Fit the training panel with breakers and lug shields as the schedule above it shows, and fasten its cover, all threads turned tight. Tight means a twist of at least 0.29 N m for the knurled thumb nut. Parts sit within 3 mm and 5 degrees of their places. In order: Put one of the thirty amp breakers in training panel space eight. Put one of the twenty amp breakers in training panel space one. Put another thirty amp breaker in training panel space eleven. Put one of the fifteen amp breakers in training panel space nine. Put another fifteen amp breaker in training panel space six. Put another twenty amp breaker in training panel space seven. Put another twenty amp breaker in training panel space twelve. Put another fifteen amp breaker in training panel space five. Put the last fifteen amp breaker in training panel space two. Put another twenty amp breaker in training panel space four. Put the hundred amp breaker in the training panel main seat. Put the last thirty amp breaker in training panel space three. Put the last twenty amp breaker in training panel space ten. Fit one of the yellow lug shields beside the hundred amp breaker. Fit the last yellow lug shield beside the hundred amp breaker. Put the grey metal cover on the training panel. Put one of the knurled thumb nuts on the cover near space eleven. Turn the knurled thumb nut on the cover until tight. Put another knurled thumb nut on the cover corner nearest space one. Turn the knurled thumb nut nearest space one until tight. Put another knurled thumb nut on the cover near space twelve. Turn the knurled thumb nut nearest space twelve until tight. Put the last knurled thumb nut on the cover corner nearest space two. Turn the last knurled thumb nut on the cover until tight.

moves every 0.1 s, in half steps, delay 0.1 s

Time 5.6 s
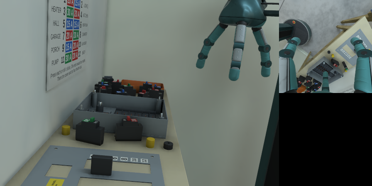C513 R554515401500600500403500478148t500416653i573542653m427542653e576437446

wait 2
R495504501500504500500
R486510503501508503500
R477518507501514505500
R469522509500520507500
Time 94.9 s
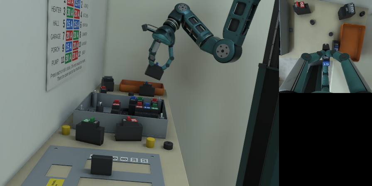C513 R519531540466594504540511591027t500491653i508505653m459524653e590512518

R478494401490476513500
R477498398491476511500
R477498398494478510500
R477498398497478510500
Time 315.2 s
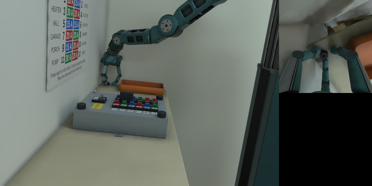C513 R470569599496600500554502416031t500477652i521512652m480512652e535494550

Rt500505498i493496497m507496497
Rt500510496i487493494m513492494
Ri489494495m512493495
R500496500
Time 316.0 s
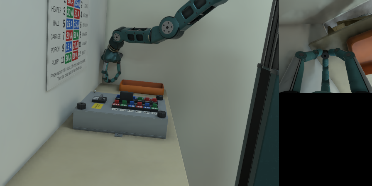C513 R470562599496600500554502416019t500482652i515509651m485509651e538497549

R501400482500496500500t500511495i488493494m514492493
R501414463498492499500t500512494i487492493m515492492
R499450432499492497500
R494482404501492498500
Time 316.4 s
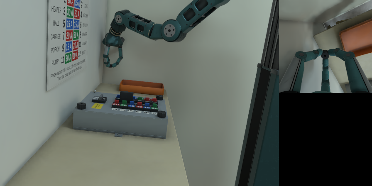C513 R470542594495600500556503417019t500482652i515509651m485509651e539500545

R495500390499492497500
R495502388498492499500
R495502390498492499500
R497502391498492499500
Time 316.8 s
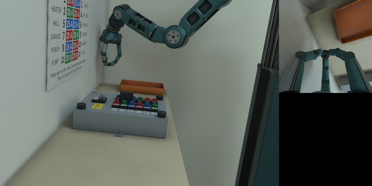C513 R469542570496600500561502421019t500482652i515509651m485509651e541506533

R499502392500492500500
R497502391500492500500
R497502391499492497500
R497502391499492497500
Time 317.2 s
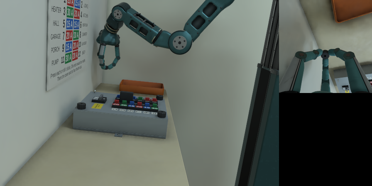C513 R469542546496600500566503425019t500482652i515509651m485509651e543509522

R498502390498492499500
R500500391498492499500
R499500392500492500500
R497500391500492500500
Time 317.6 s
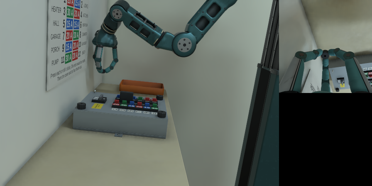C513 R469542523497600500570502429019t500482652i515509651m485509651e544510512

R498500390498490499500
R498504394498492499500
R499514408500494500500
R499526427500494500500
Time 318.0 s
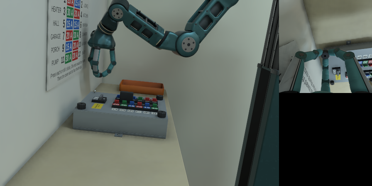C513 R468543499497600500574502433019t500482652i515509651m485509651e543508503

R499534458
R499534486
R500524500
R501512503
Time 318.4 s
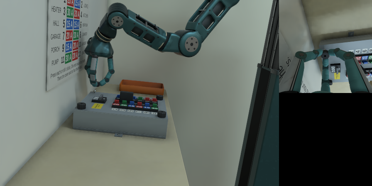C513 R468550491497600500576502435019t500482652i515509651m485509651e544508501

hold
hold
hold
R496500502498500499500
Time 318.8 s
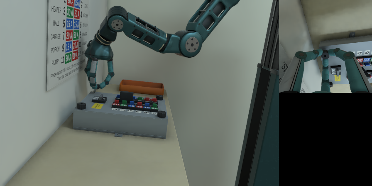C513 R468551492497600499576502435019t500482652i515509651m485509651e544508501

R493500503498500496500
R496506502
R499512502
R500516500
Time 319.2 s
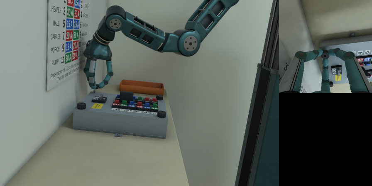C513 R468552492499600498576500435019t500482652i515509651m485509651e543508501

R500514500500506500500
R503512499498542499500
R501506498498582499500
R501502498500602500500
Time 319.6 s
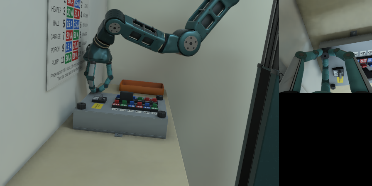C513 R468554492499600497560499420019t500482652i515508651m485509651e540505499

R501500498503598499500
R502500501503562499500
R502500501501522498500
hold
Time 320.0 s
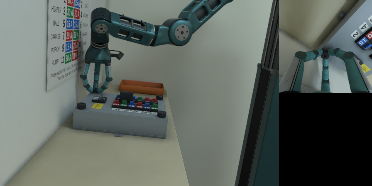C513 R468554491498600500508500400019t500482651i515509651m485509651e533498496

hold
Rt500508496i490495495m512493494
Rt500503499i497498499m504498498
Rt500499500i501500500m499500500
Rt500499500i501501500
Rt500498500i502501500m499501500
Rt500498500i502501500m499501500
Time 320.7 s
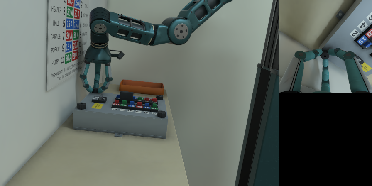C513 R468554492498600500508500400023t500480652i516509651m482510652e533498496

Rt500497500i502501500m498501500
Ri502501500
hold
Rt500499500i502501500m499501500
Rt500499500m498501500
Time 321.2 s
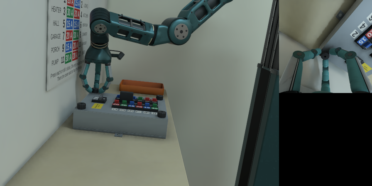C513 R468554492498600499508500400030t500477652i520511651m480512652e533498496

Rt500498501i502501501
Ri502501501
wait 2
R500500500501458505500
R505500499506420510500
R532500498505440508500
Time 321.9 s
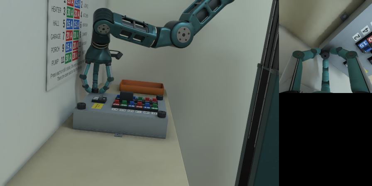C513 R468554491495600500537502407033t500475653i521512652m479512652e539504497

R547498500502478504500
R516500512
R470502527
R446502536
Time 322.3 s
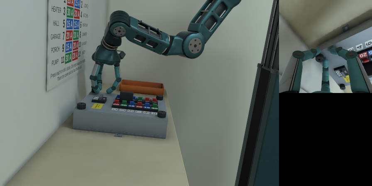C513 R471554493493600500546503411035t500475653i521512652m476514653e544508499

R444500536
R465502500m505497499
R485498459
R498498436
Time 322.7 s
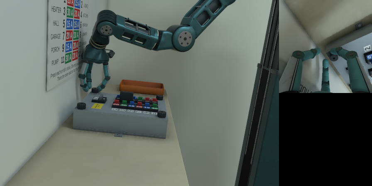C513 R464554495494600502545504411034t500475653i523513653m479512652e537503499

R498498425
R515502455i493496498
R538504502m499500500
R556502531i499499500
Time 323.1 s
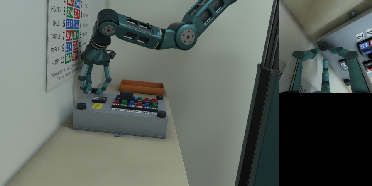C513 R466554486492600501546504411034t500473653i521512652m479512652e540504496

R562502544t500502499
R532502540t500508497
R478498533
R446500528t500501500
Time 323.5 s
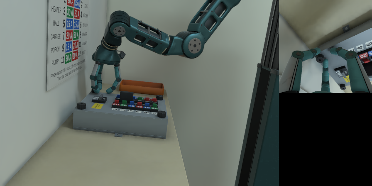C513 R472554493494600500546503411035t500476652i521512653m475514653e544508500

R435502531m504498499
R459504503m507496498
R484498467t500499500m503498499
R500498437m501500500
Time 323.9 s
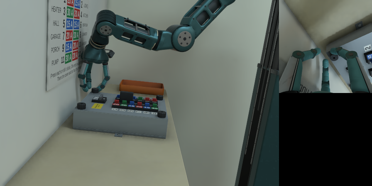C513 R463554496494600501545504411033t500476652i522513653m479512652e538503499

R499498423
R513502447
R537504496500500500500
R554502530
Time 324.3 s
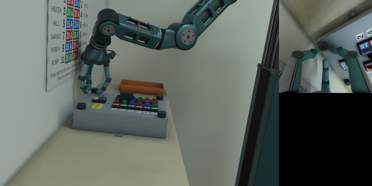C513 R466554485492600501546504411035t500473653i522513653m479512652e540504496

R562502544
R533502543t500508498
R480498534
R448500529t500501500i501501500
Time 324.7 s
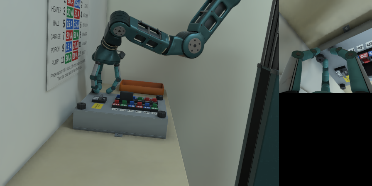C513 R472554494493600499547503412035t500475652i521512652m475514654e544508500

R435502531
R457504505m507496498
R484498467m503498499
R500498437m501500500
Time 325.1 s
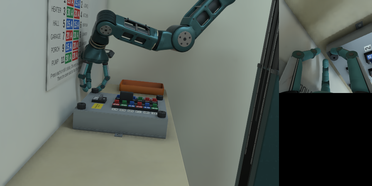C513 R463554496494600501545503411033t500475652i522513652m479512652e538503499

R501498424
R515502448i494496499
R537504496
R554502530
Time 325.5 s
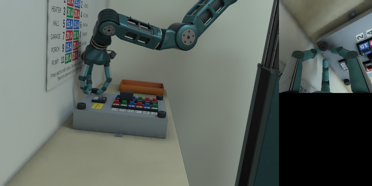C513 R466554485492600501546504411035t500473653i522513653m479512653e540504496

R562502544
R533502543t500508498
R480498534i502501501
R448500529t500501500i501501500
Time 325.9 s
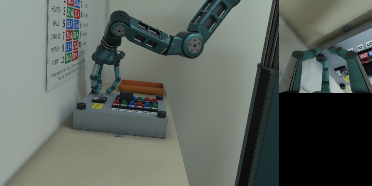C513 R472554493493600499546503412035t500476653i521512653m475514654e544508500

R437502532
R459504503m507496498
R483500466m503498499
R499498439m501500500
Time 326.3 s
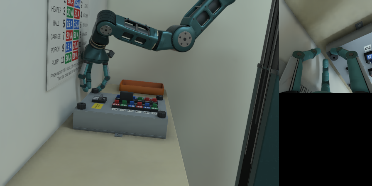C513 R463554496494600501545503411033t500475653i522513652m479512653e538503499

R502498422
R516502446
R537504496i495497499
R553502529i498499500
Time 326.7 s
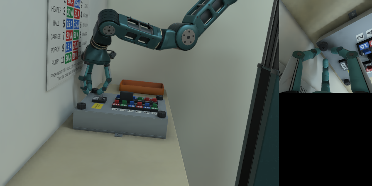C513 R466554485492600501546504411035t500473653i522513653m479512653e540504496

R562502544t500502499
R534502544t500508498
R481498533t500505498i502501500
R446500528t500501499
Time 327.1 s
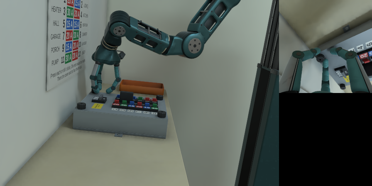C513 R472554493493600499547503412035t500476653i521512653m475514654e544508500

R435502531t500499500m504498498
R457504505m506496497
R484498467
R500496437i500500501m501500500
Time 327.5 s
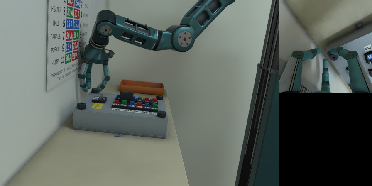C513 R463554496494600501545503411034t500475652i523513652m479512652e538503499

R501498424m499500501
R515502451i493496499
R538504499
R553502529i499499499
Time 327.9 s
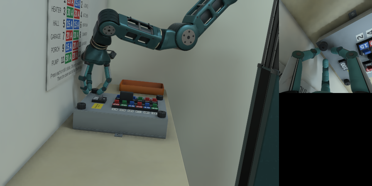C513 R466554486492600501546504411035t500473653i521512653m478513653e540504496

R561502543
R534500541t500508498
R481498533
R446502528t500501500
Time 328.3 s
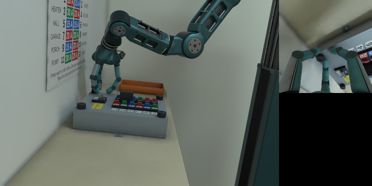C513 R472554493493600499546503411036t500476652i521512652m475514654e544508500

R435502531
R457504505m507496497
R484500467m503498499
R500496437m501500500
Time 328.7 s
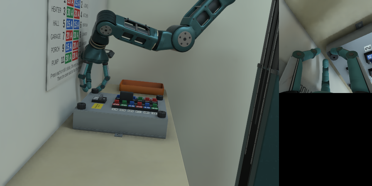C513 R463554496494600501545504411033t500475653i522513652m479512652e538503499

R496498421i500500501
R490500431i495497499
R492504470
hold
